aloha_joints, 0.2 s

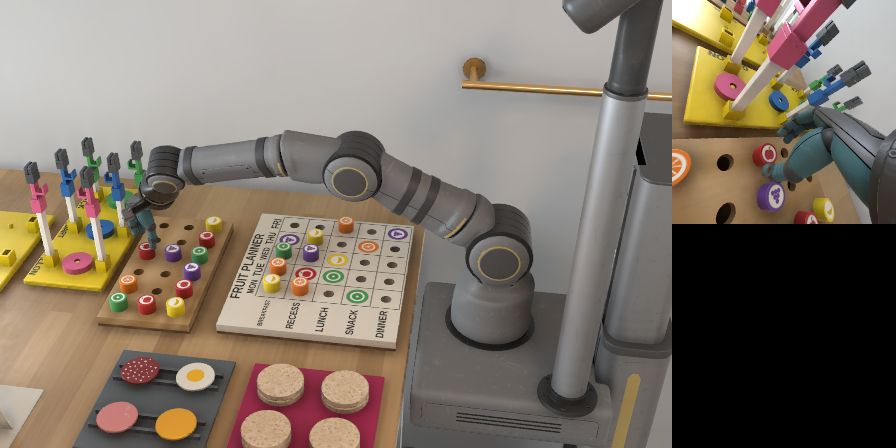R joints -2 54 -6 50 -26 51 56, 687 -74 65, 0 0 -100, 72 -70 1, 41, tips 12 12 104, 20 66 105, 6 66 105. Torso joints 506. Base. Camera 122 1179 984, 14 -82 -56, -99 -16 -1
[-0.030, 0.946, -0.102, 0.867, -0.454, 0.886, 0.970, 0.51, 0.012, 0.012, 0.104, 0.020, 0.066, 0.105, 0.006, 0.066, 0.105, 0.506, 0.000, 0.000, 0.000]

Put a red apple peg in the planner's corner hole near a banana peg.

[-0.033, 0.955, -0.107, 0.879, -0.458, 0.868, 0.982, 0.45, 0.013, 0.017, 0.104, 0.020, 0.064, 0.105, 0.006, 0.065, 0.105, 0.506, 0.000, 0.000, 0.000]
